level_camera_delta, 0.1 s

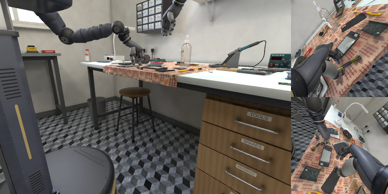R 120 -101 864, -1 100 0, -46 0 89, 32, tips 15 23 124, 24 70 126, 6 70 125, -10 40 66, -21 39 59. L -52 61 935, 1 100 0, -90 1 -43, 24, tips 15 -26 125, 24 -65 125, 6 -65 125, -10 -40 66, -21 -39 60. Base. Camera 856, 0 29 96, 100 0 0

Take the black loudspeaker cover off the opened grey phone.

R500500500500500500501t500500500i500501500m500501500r500500500l500500500 L501475501500500500498t500498499i500500500m500501500l500500500 B500500500
